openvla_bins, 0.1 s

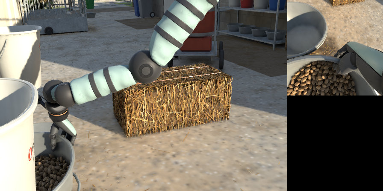R -322 190 1076, -41 91 5, 50 18 85, 4, tips 11 46 120, 22 61 127, 5 68 130, -13 69 122, -31 59 111. Base. Camera 1037, -4 -94 -34

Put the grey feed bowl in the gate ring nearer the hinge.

128 131 129 128 128 128 0 128 128 128 128 128 128 128 128 128 128 128 128 128 128 128 128 128 128
